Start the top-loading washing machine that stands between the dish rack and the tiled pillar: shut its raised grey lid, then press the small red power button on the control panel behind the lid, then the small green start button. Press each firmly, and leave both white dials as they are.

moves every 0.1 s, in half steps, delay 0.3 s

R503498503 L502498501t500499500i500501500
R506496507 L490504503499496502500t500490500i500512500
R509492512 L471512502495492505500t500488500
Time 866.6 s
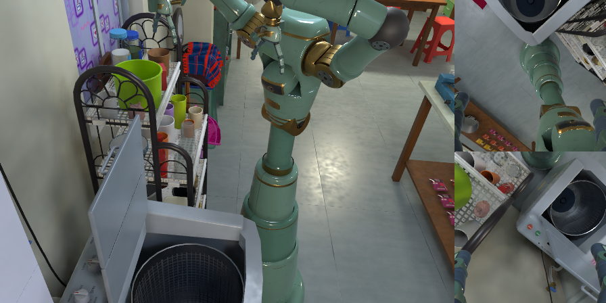C538 R462599504500600500565500424083t500451596i500549597e478569564 L528601468501600500434501575083t500550596i500451597e588570452

R513488519 L449522502491486511500t500489500i500511500
R517486524 L428528501487480514500t500492499i500510499
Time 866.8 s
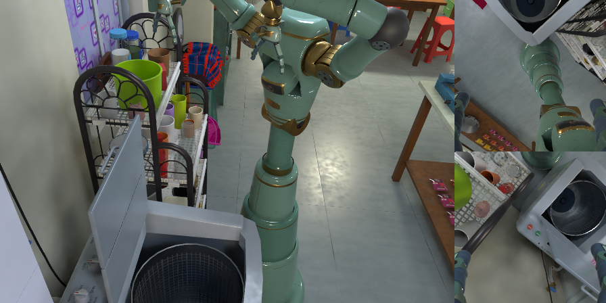C538 R462599504500600500565500424083t500451596i500549597e478569564 L528601468500600500434500575083t500549596i500452597e588570452

R522482529 L413534501486478516500t500494500i500511500
R525480532 L407538500484476517500t500495500i500511500
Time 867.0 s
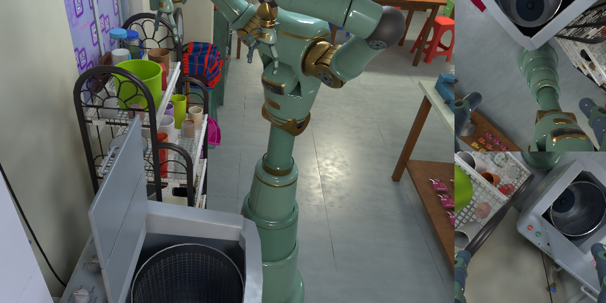C538 R463598505500600500565500424083t500451596i500549597e479569565 L524603468498600497431500573067t500540597i500461597e586570453

R528478534 L404538499482474519500t500495500i500511500e422490527
R528476534 L404540499482474519500t500494500i500505500e420494534
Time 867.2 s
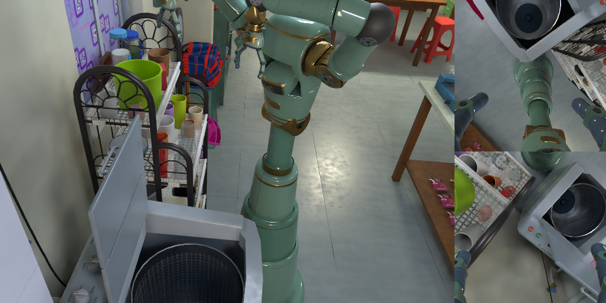C538 R465597508500600500565500424083t500451596i500549597e479569567 L515606468493599492426500567058t500535596i500466597e581569454

R527478532 L406540498484474519500t500493500i500505500e416502535
R522482527 L406538498484474519500t500492500i500503500
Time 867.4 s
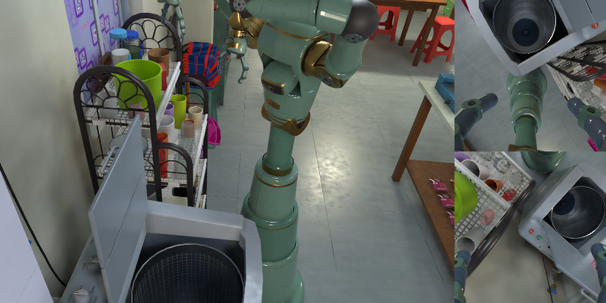C538 R467595511500600500565500424083t500451596i500549597e480568570 L504611467488598485420499559048t500532597i500473597e573568455

R518486520 L404538499482474519500t500499500i500508499
R515490517 L404540497482474519500t500487497i500524492
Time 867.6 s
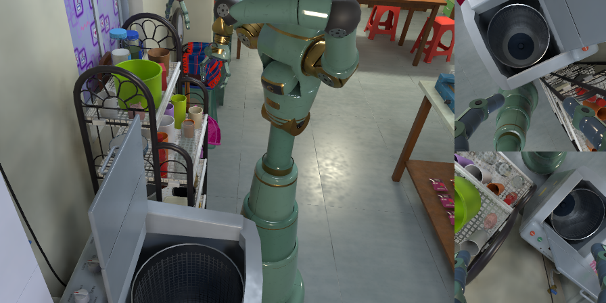C538 R470592515500600500565500424083t500451596i500549597e481567574 L493615467483596477414497551041t500528596i500477597e564567459

R511492511 L406540497484474519500t500493499i500509498
L406540498484476519500t500498500i500494501
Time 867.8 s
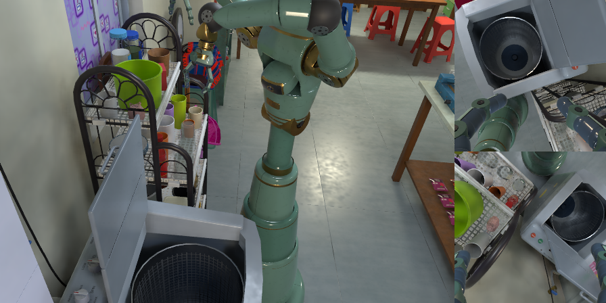C538 R472591517500600500565500424083t500450596i500549597e482567576 L482620467479593469410494543034t500524597i500479597e555567463

L410538497484478519500e416572541
L416534496486480516500e423592531
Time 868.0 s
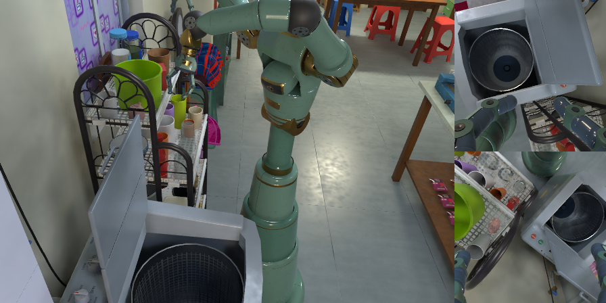C538 R473590519500600500565500424083t500450596i500549597e482567578 L471624466476589461407490534017t500519596i500491594e545570468

L431528496491486511500e438592531
L451520497e453578532
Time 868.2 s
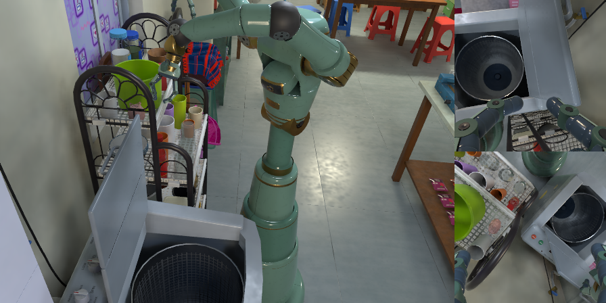C538 R473590519500600500565500424083t500450596i500549597e482567578 L461629466474585454405485527020t500518596i500487595e536576474

L475510499e471554524
L496504499
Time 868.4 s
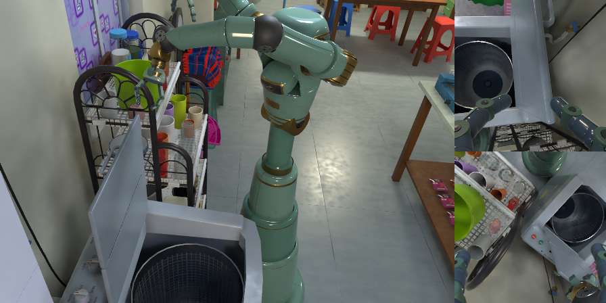C538 R473589519500600500565500424083t500450596i500549597e483567578 L451632465473581448404481521028t500520596i500481597e527585477

L504500499
hold
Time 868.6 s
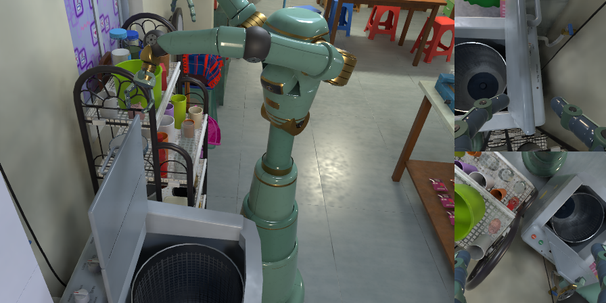C538 R473590519500600500565500424083t500450596i500549597e483567578 L446634465473581447404481520029t500520596i500480597e522594480

hold
hold
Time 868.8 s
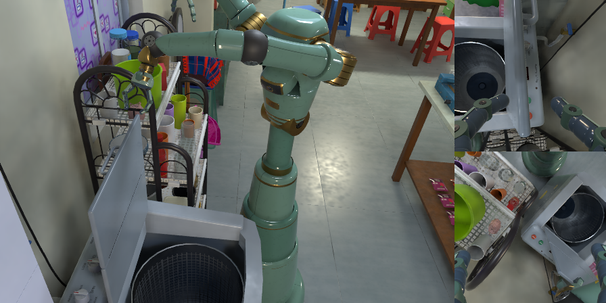C538 R473589519500600500565500424083t500450596i500549597e483567578 L445635465473580447404481520030t500520596i500480597e521596482

hold
R506498500 L508498500
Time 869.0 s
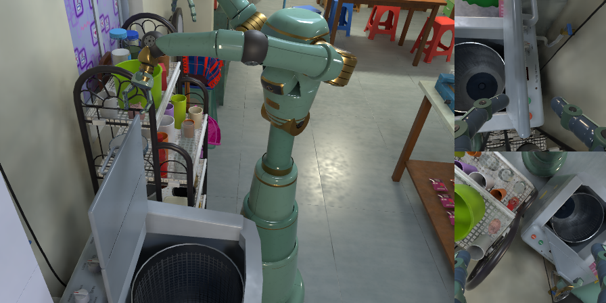C538 R473589519500600500565500424083t500450596i500549597e483567578 L445635465473580447404481520030t500520596i500480597e521596482

R508498500 L511496501
R508498500 L511496501
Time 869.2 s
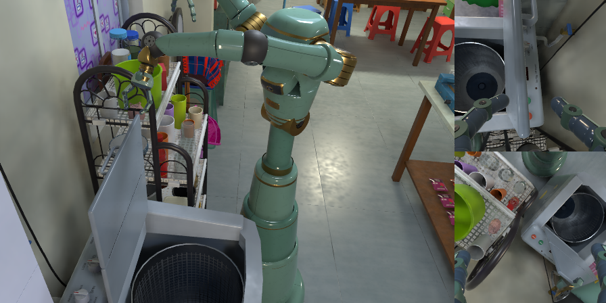C538 R473590519500600500565500424083t500450596i500549597e483567578 L445635465473580447404481520030t500520596i500480597e521596482

hold
hold
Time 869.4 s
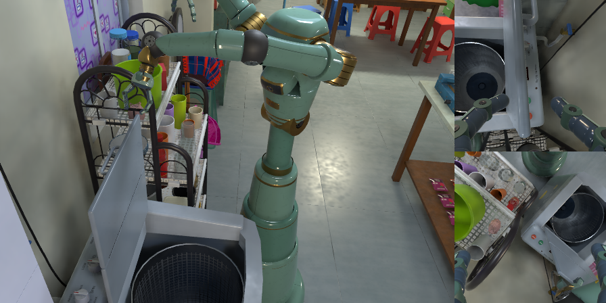C538 R473589519500600500565500424083t500450596i500549597e483567578 L446635465473580447404481520030t500520596i500480597e521596482

L506502498
L503518497
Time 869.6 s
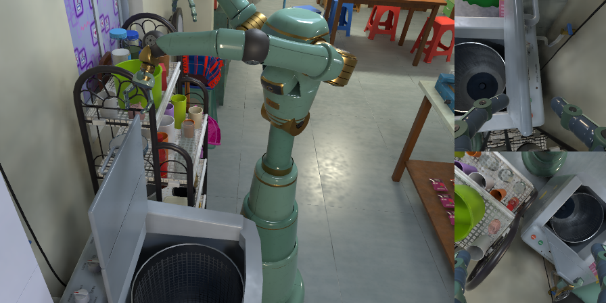C538 R474589519500600500565500424083t500450596i500549597e483567578 L446634465473580447404481520030t500520596i500480597e521595481

R506498498 L501536496502500499500
L501546498
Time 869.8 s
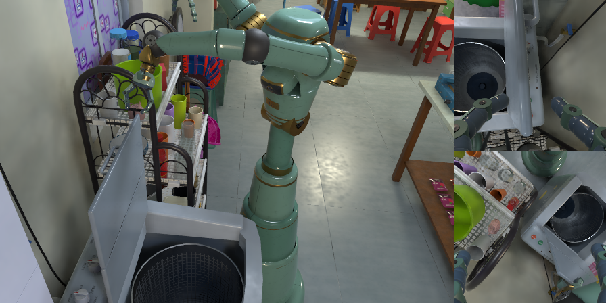C538 R474589519500600500565500424083t500450596i500549597e483567578 L446635465473580447404481520030t500520596i500480597e521595481

L504546499e494534493
L516538500503500503500
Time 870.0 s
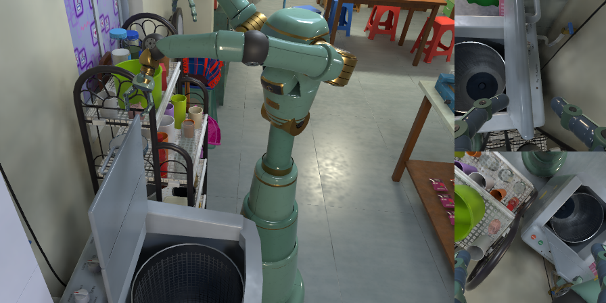C538 R474589519500600500565500424083t500450596i500549597e483567578 L446637465473581447404481520030t500520596i500480597e521596481

L532530495508498506500
L548520493512496507500
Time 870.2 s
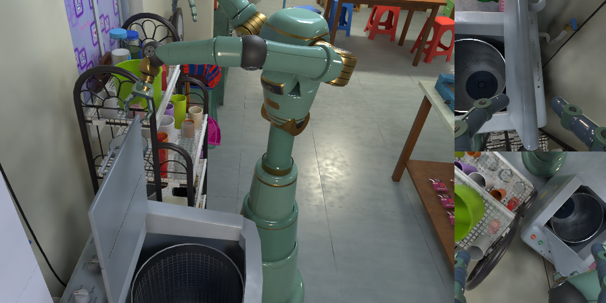C538 R474589519500600500565500424083t500450596i500549597e483567578 L445643465473581448404481520030t500520596i500480597e520599481

L561510494515496508500
L576510492518498512500
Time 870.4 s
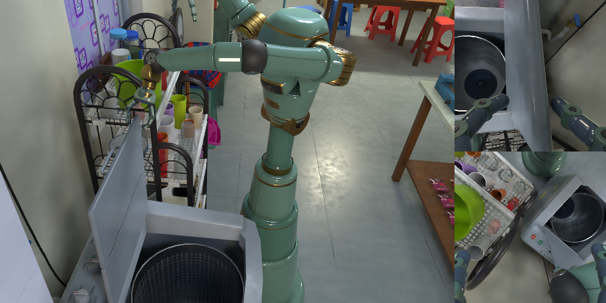C538 R474589519500600500565500424083t500450596i500549597e483567578 L447647465472581449404479519030t500520596i500480597e521601478

L589516490523498515500
L599524490525498516500
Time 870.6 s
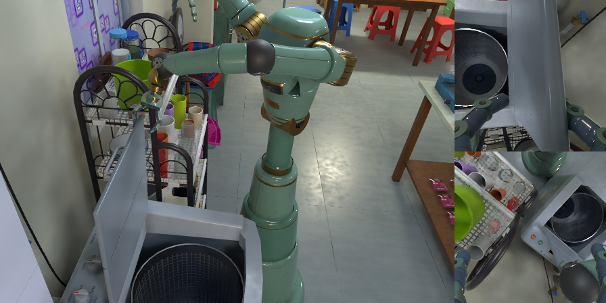C538 R474589519500600500565500424083t500450596i500549597e483566578 L452649464470583453404475517032t500522596i500480597e524598472

L603532491525500516500t500497500
L604540493523502517500
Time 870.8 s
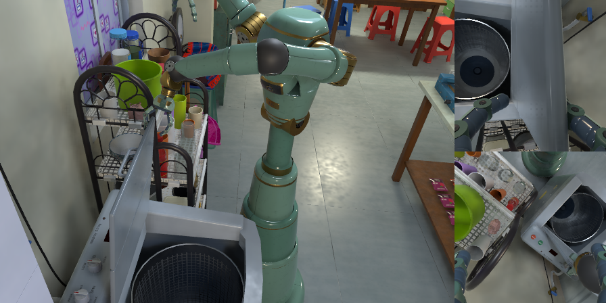C538 R474589519500600500565500424083t500450596i500549597e483566578 L460650463466584458406470514032t500522596i500480597e531594464

L601546491521504517500
L597552492521504517500
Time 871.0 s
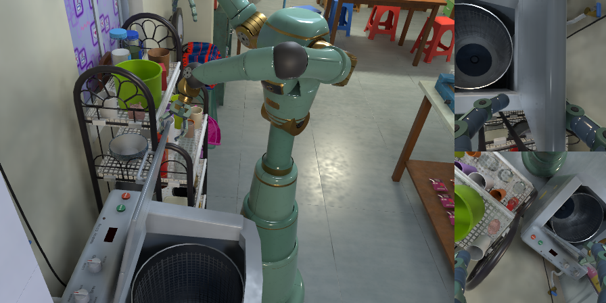C538 R474589519500600500565500424083t500450596i500549597e483567578 L471653462461586466408462510031t500522596i500480597e540592455

L592560494519506516500t500501500
L588566495515506517500e600578456
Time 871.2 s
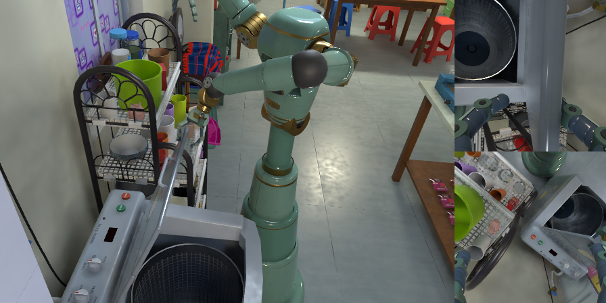C538 R474589519500600500565500424083t500450596i500549597e483567578 L482658461455586474411456507029t500520596i500480597e549593448

L584570496513506517500e606602469
Re498506494 L578574496511506518500e608602485
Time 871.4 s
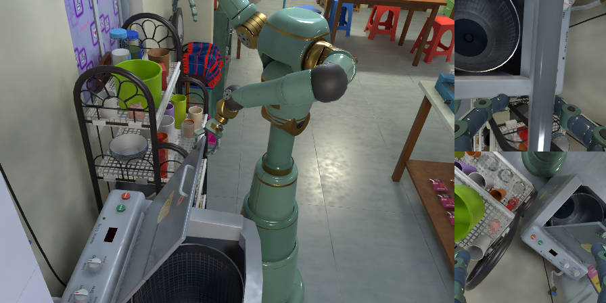C538 R474589519500600500565500424083t500450596i500549597e483567578 L492664460449584481414449505029t500519596i500480597e560597441

L569574496509506516500i500502500e598590502
L551562497506504513500i500503500e569564510
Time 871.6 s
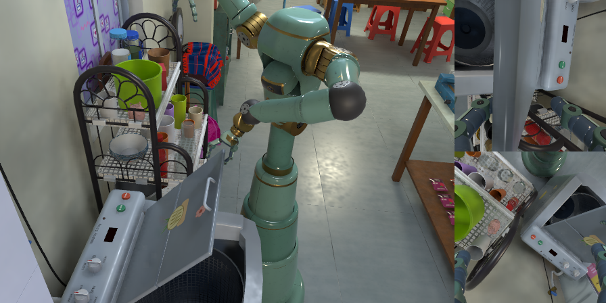C538 R474589519500600500565500424083t500450596i500549597e483567578 L501671459444582487417444504032t500520596i500478597e571606436

L535548499505502509500i500504500e548540510
L527542499504502507500i500506499e537538513
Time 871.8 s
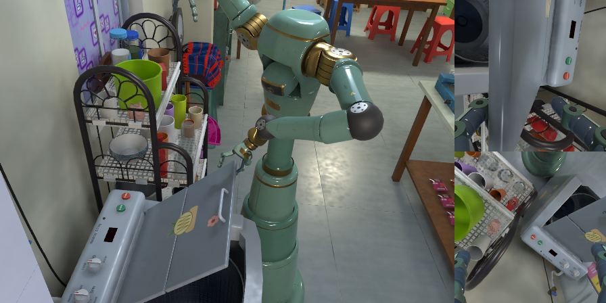C538 R474589519500600500565500424083t500450596i500549597e483567578 L509680459438578492421438503033t500521596i500477597e583617434

L525540501502502508500e546548518
L523540502502502508500i500507499e552564530
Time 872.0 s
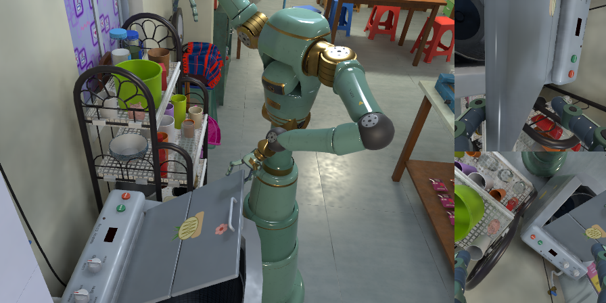C538 R474589519500600500565500424083t500450596i500549597e482567578 L514686458435576494424435503034t500521596i500476597e591624435

L523540500502500508500e551566536
L523540500502500508500i500507499e546560539
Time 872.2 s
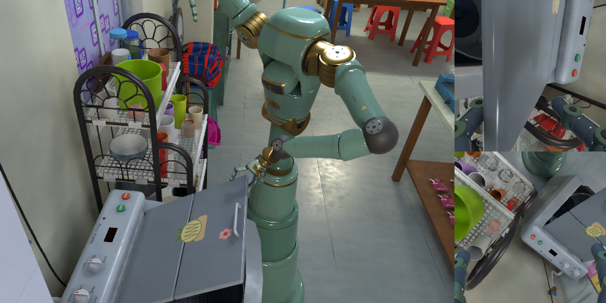C538 R474589519500600500565500424083t500450596i500549597e482567578 L516691458433574496426433503033t500521596i500477597e596628437

L521540501500500508500e540552539
L521546501500500508500e534548541
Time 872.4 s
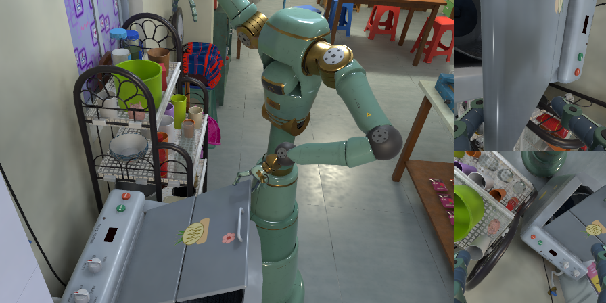C538 R474589519500600500565500424083t500450596i500549597e482567578 L519695458431572497428431502032t500521596i500478597e601635440

L523564500501500512500i500506498e531558554
L527584499502500514500i500506498e527564563
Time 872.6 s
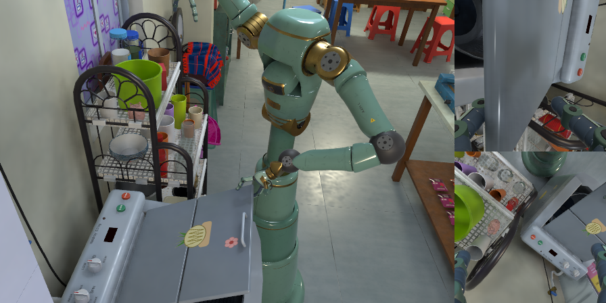C538 R474589519500600500565500424083t500450596i500549597e482567578 L521700458429570497430429502031t500521596i500479597e607642444

L527588499502498514500e514562558
L521582501502496514500e501554549
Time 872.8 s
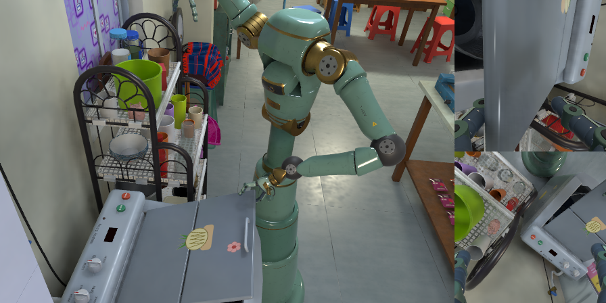C538 R474589519500600500565500424083t500450596i500549597e482567578 L523705458426568498432426502031t500521596i500479597e610647449

L515574502501496512500e490544540
L513566503501496510500e481536530
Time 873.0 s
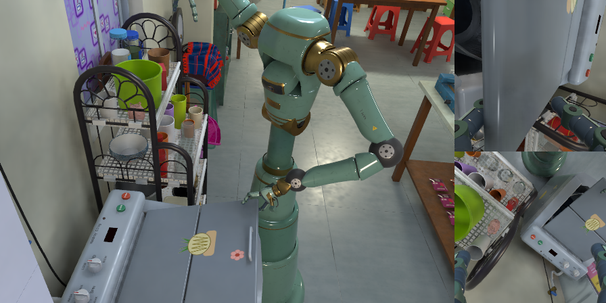C538 R474589519500600500565500424083t500450596i500549597e482567578 L526715457423564498436423501030t500521596i500480596e613654455

L511558501502496508500i500504500e478528518
L508550500502496508500i500503500
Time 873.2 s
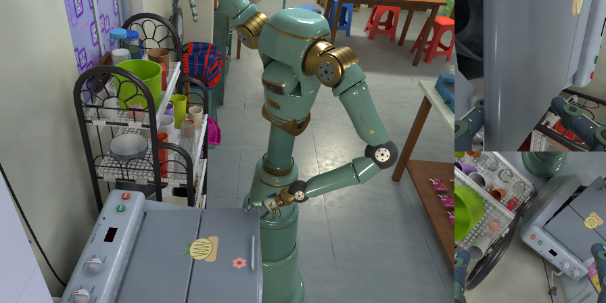C538 R474589519500600500565500424083t500450596i500549597e482567578 L528724457420559497441420499029t500521596i500481596e614660461

L506540500500498506500
L506532500499498504500i500502500
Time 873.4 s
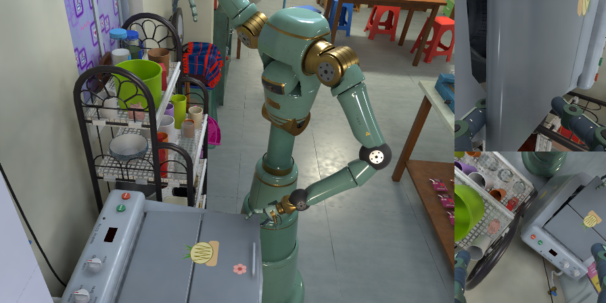C538 R474589519500600500565500424083t500450596i500549597e482567578 L529731457418556497444417498028t500521596i500482596e612664465

L505526503501498504500e479508499
L502518501i500501500e480504495
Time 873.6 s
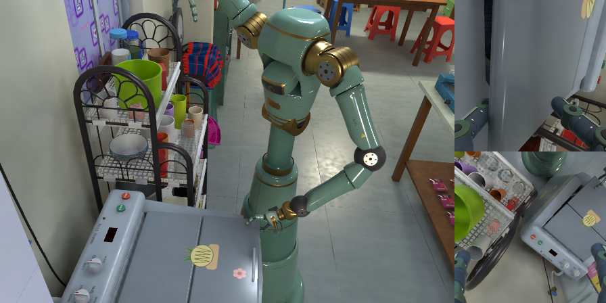C538 R474589519500600500565500424083t500450596i500549597e482567578 L530737457416554496446416497028t500521596i500482597e609667466

L502512501501498502500e487504497
L502510501e489504499
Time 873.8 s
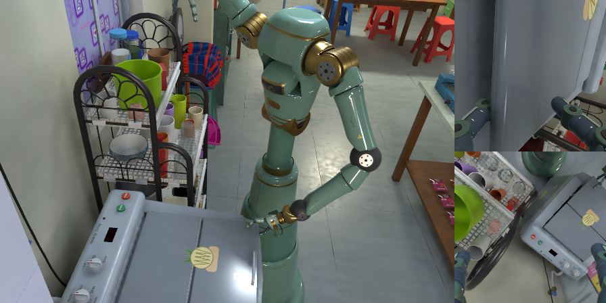C538 R474589519500600500565500424083t500450596i500549597e482567578 L530740457415553495447415497029t500521596i500481597e607669467

L502508501e489502499
L502506501e489502499
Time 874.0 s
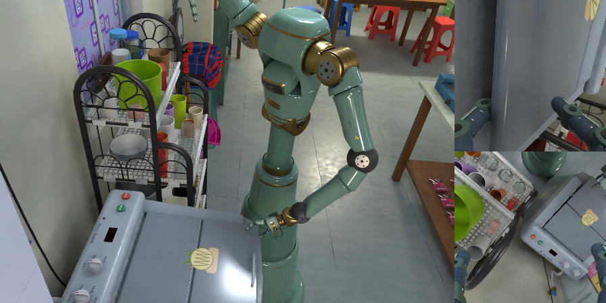C538 R474589519500600500565500424083t500450596i500549597e482567578 L530742457415552495448414496029t500521596i500481597e605669467

L501508502501498502500i500501499e489504499
L502508501e489504499
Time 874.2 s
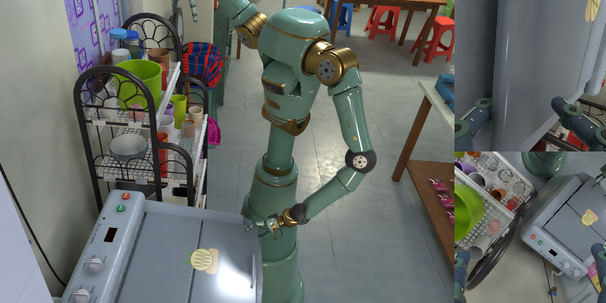C538 R474589519500600500565500424083t500450596i500549597e482567578 L530743457414551495449414496029t500521596i500480597e604670467

L516504500
L531502498
